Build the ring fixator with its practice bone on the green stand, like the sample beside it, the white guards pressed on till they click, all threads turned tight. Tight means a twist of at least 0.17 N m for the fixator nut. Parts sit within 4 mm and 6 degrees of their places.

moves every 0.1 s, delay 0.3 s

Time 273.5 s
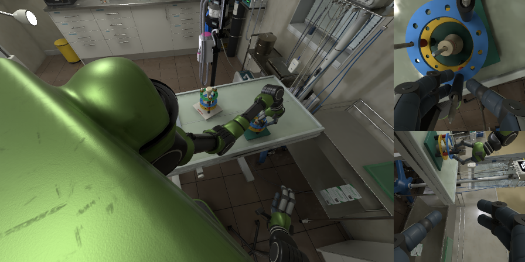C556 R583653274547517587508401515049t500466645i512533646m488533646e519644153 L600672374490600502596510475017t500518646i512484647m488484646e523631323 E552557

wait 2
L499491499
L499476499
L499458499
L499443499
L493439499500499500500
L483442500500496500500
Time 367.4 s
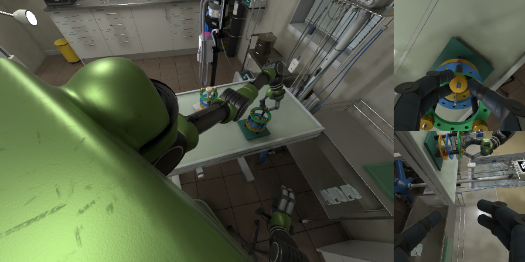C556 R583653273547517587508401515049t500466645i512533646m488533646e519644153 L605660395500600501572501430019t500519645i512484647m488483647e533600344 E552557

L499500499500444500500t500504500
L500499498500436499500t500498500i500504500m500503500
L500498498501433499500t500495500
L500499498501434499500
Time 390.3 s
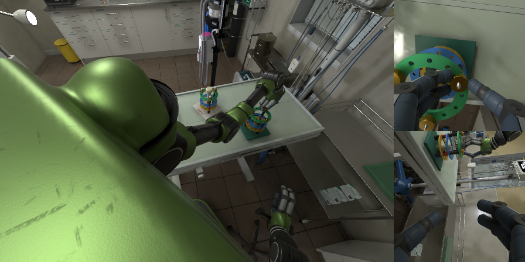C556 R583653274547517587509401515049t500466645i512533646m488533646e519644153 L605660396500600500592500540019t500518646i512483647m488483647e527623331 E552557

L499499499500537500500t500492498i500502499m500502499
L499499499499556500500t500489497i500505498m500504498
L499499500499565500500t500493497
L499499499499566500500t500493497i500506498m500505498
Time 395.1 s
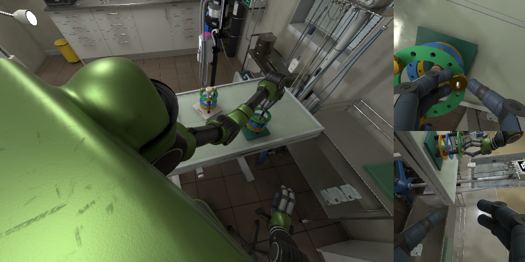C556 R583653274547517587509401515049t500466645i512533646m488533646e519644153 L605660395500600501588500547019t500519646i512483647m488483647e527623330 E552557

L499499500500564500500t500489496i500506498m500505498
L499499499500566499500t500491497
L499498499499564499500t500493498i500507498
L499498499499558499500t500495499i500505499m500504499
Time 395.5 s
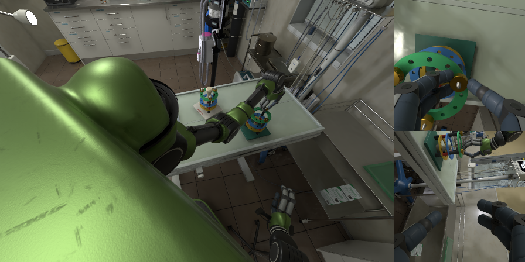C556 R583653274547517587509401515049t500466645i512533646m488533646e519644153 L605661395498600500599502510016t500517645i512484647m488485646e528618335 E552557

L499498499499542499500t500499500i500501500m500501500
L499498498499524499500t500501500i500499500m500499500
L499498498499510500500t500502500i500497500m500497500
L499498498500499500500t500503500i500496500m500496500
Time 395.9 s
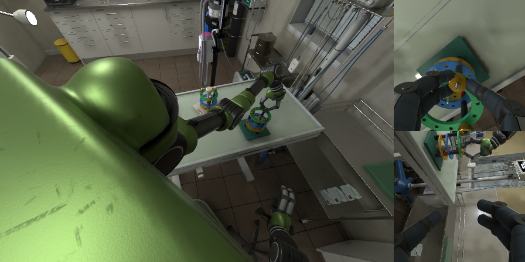C556 R583653273547517587508401515049t500466645i512533646m488533646e519644153 L605661395499600501580501440015t500517645i512484647m488485646e532603343 E552557

L499499499500479500500t500504500i500494500m500494500
L498500499500459500500t500506500i500494500m500494500
L498499499500444500500t500504500
L499499498500437500500t500498500i500503500m500502500
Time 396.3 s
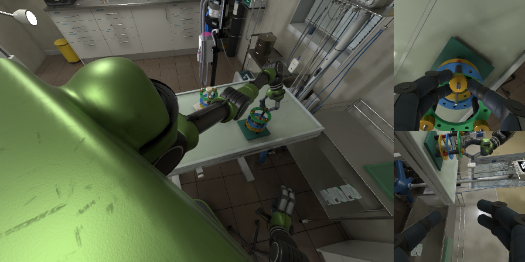C556 R583653273547517587508401515049t500466645i512533646m488533646e519644153 L606660395500600501573500431021t500520645i512481647m488482646e532602344 E552557

L500499498501433500500t500496500i500505500m500504500
L500499498501433499500
L501498499501448499500t500496500i500506500m500504500
L500499499501468499500t500501500i500505500m500504500
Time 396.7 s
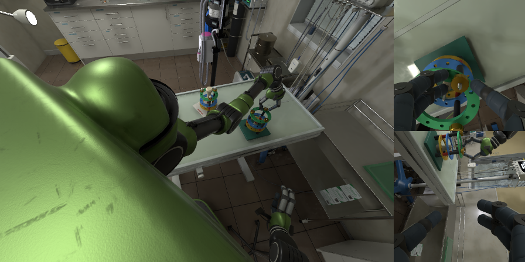C556 R583653273547517587508401515049t500466645i512533646m488533646e519644153 L605661395499600500598501481030t500524645i512477647m488478646e528615337 E552557

L500499499500486499500t500501500i500506500m500504500
L499500499500497500500i500501499m500504500
L499499499500518500500m500505500
L499499499500541501500t500499500i500502499m500501500
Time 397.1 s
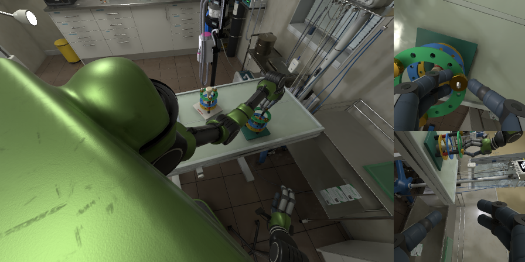C556 R583653274547517587509401515049t500466645i512533646m488533646e519644153 L605660395500600500588500547020t500520645i512484647m488483646e527623330 E552557

L499499500500559500500t500495499i500505499m500502499
L499499500500566500500t500492497i500508498m500503498
L500499499499565499500t500491497i500508498m500505498
L500498499499563499500m500505498
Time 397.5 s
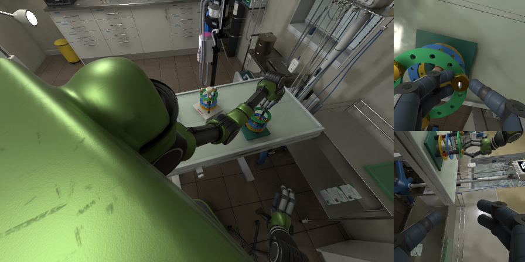C556 R583653274547517587508401515049t500466645i512533646m488533646e519644153 L605661395499600500595501530019t500522645i512485646m488486647e527622332 E552557

L500498499499551499500t500497499i500503499m500502499
L499498498499534499500t500501500i500499500m500500501
L499498498500517499500t500502500i500498500m500498500
Lt500504500i500497500m500497500
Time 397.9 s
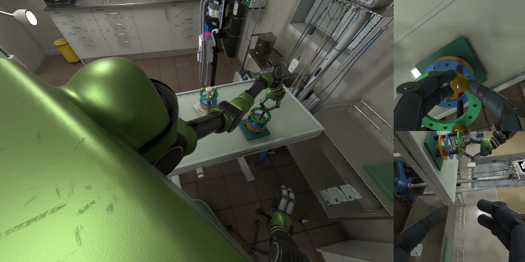C556 R583653273547517587508401515049t500466645i512533646m488533646e519644153 L605661395499600501585501447015t500519645i512487646m488487646e532605343 E552557

L499498499500502500500t500505501i500497500m500496500
Lt500505501i500492500m500492500
Lt500502500i500492500m500492500
Lt500501500i500494500m500494500
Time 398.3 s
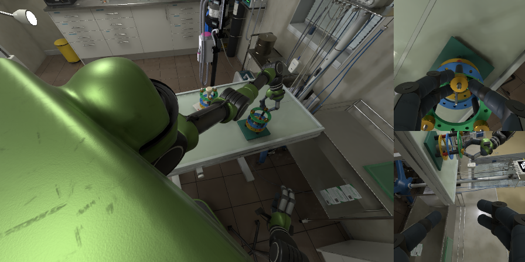C556 R583653273547517587508401515049t500466645i512533646m488533646e519644153 L605661395500600500571500429019t500521645i512484647m488485646e533600345 E552557

hold
L499499499501489500500
L499499499501470500500
L499500498500452500500
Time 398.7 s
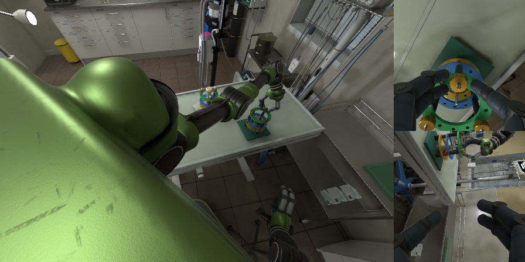C556 R583653273547517587508401515049t500466645i512533646m488533646e519644153 L605660395500600500570500429031t500525645i512477647m488477646e533598345 E552557

L499499498500440500500
L499499498500435499500
L499499499501433499500
L500499499501438499500t500496500i500505500m500504500
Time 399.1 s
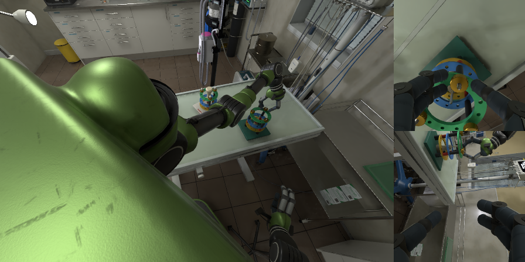C556 R583653273547517587509401515049t500466645i512533646m488533646e519644153 L605661395499600500592501460032t500525645i512476647m488476646e529613339 E552557

L501499499501456499500
L501499499500475499500t500496500i500505500m500504500
Lt500496500i500505500m500504500
Lt500496500i500505500m500504500
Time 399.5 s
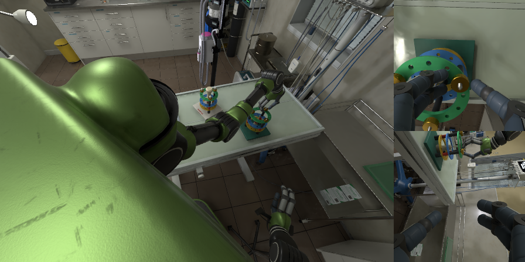C556 R583653273547517587508401515049t500466645i512533646m488533646e519644153 L605661395499600500596501528031t500524645i512477647m488477646e527622332 E552557

Lt500496500i500505500m500504500
Lt500501500i500505500m500504500
Lt500501500i500500499m500504500
Lt500495498i500504498m500502499
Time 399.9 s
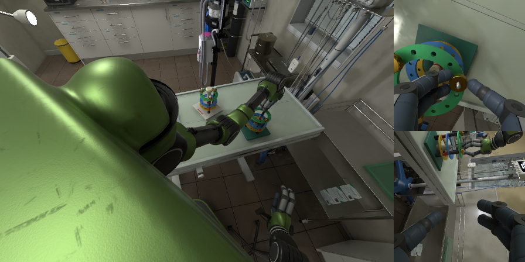C556 R583653273547517587509401515049t500466645i512533646m488533646e519644153 L605661395500600500587500549019t500519645i512483647m488482646e527623330 E552557

Lt500487496i500508497m500506498
L499499499500507500500t500483493i500512496m500509496
L499499499500527501500t500485494
L498499499500549501500
L499499499500563500500i500512496m500510497
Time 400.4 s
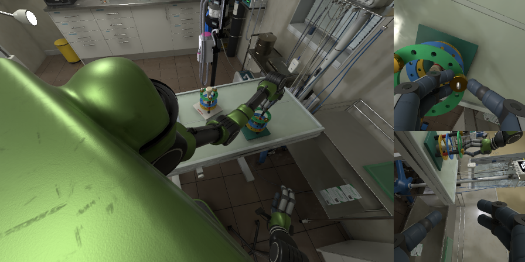C556 R583653273547517587509401515049t500466645i512533646m488533646e519644153 L605661395500600500588500547016t500517645i512485646m488484646e527623330 E552557

L499499499500567499500t500484494i500514495m500511496
L499499499499565499500
L499499499499560499500
L499498499499545499500
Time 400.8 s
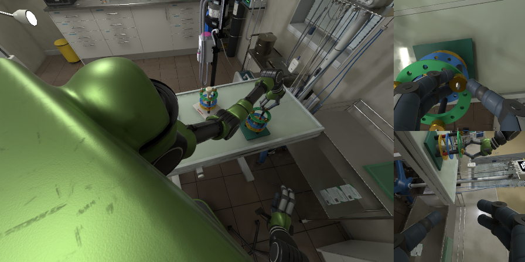C556 R583653273547517587509401515049t500466645i512533646m488533646e519644153 L605661395498600501600502494016t500517645i512485646m488485646e527619335 E552557

L498498498499527499500
L498498498499512500500
Lt500490496i500510496m500508497
L498498499500501500500m500507498
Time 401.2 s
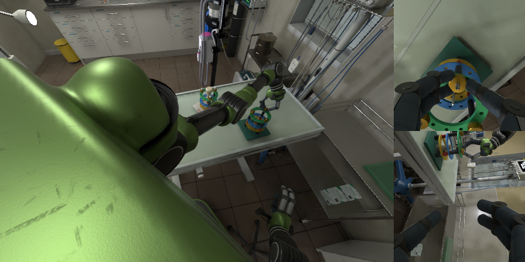C556 R583653273547517587509401515049t500466645i512533646m488533646e519644153 L605661395500600501573501432014t500516645i512485646m488485646e533601344 E552557

hold
hold
hold
hold
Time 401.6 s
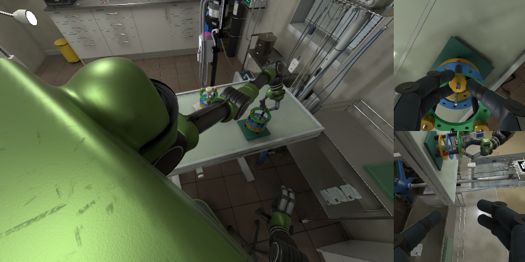C556 R583653273547517587509401515049t500466645i512533646m488533646e519644153 L605661395500600500571500429015t500517645i512485646m488485646e533599345 E552557

hold
Lt500494498i500505498m500504498
Lt500499500i500501500m500501500
Lt500501500i500499500m500499500
Lt500502500i500497500m500497500
Lt500503500i500496500m500496500
Lt500506500i500492500m500492500
Lt500507500
Lt500504500
Lt500501500i500498500
